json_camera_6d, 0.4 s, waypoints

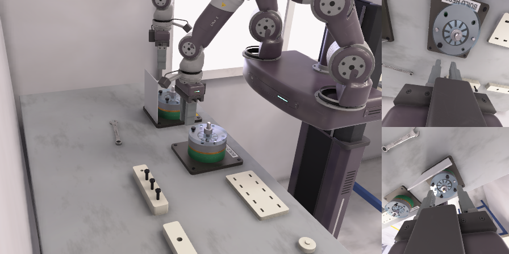R -104 -230 1414, -6 88 47, -8 -48 88, 56. L -11 -25 1183, -7 88 47, 44 45 -78, 24. Base. Camera 1527, 6 -88 -47
{"right": {"position": [-0.104, -0.230, 1.414], "rotation": [-0.995, -0.011, -0.097, -0.080, -0.477, 0.875], "gripper": 0.056}, "left": {"position": [-0.011, -0.025, 1.183], "rotation": [0.895, -0.156, 0.418, 0.442, 0.448, -0.777], "gripper": 0.024}, "base": [0.000, 0.000, 0.000]}

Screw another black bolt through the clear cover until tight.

{"right": {"position": [-0.104, -0.230, 1.414], "rotation": [-0.995, -0.012, -0.098, -0.080, -0.478, 0.875], "gripper": 0.056}, "left": {"position": [-0.039, -0.005, 1.142], "rotation": [0.273, -0.436, 0.857, 0.960, 0.177, -0.216], "gripper": 0.024}, "base": [0.000, 0.000, 0.000]}
